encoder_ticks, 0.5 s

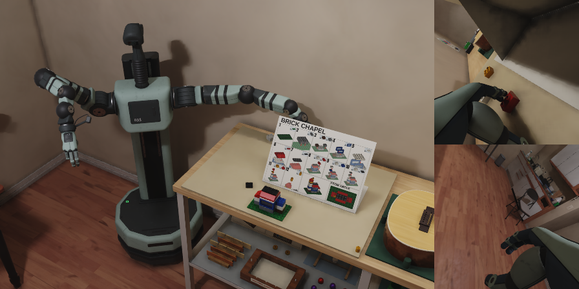R joints 160 44 40 104 57 -18 -39, 512 -270 223, 0 0 -100, 100 8 0, 46, tips 13 10 104, 20 68 106, 5 69 106, -8 34 55. L joints 125 76 40 37 46 -12 -77, 407 777 28, 3 4 -100, -71 -70 -5, 81, tips 12 11 103, 20 -89 104, 5 -90 105, -8 -34 56. Torso joints 591. Base. Camera 2049 125 1335, -81 9 -58, 13 99 -2
3863,2545,2507,3230,2701,1846,1607,46,13,10,104,20,68,106,5,69,106,-8,34,55,3470,2916,2504,2468,2572,1916,1168,81,12,11,103,20,-89,104,5,-90,105,-8,-34,56,591,0,0,2048

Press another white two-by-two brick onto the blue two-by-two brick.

3862,2544,2508,3230,2701,1846,1608,46,13,10,104,20,68,106,5,69,106,-8,34,56,3467,2915,2504,2466,2571,1913,1170,81,12,10,103,20,-89,104,5,-89,105,-8,-34,55,591,-9,-10,2048
